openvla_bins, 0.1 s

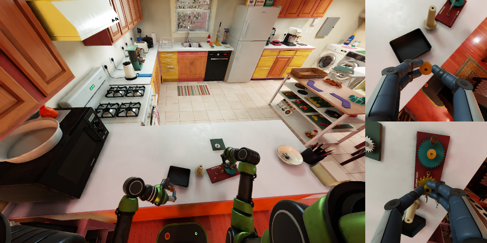R 280 275 792, -1 68 73, 49 64 -59, 3, tips 0 -11 145, 12 9 147, -12 10 147. L -59 369 658, 42 29 86, 69 51 -51, 15, tips 0 18 145, 12 -14 145, -12 -14 145. Base. Camera 1808, 1 -69 -72

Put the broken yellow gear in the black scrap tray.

112 127 125 139 124 126 0 128 128 128 128 128 128 128 128 128 128 128 128 128 128 128 0 128 128 128 128 128 128 128 128 128 128 128 128
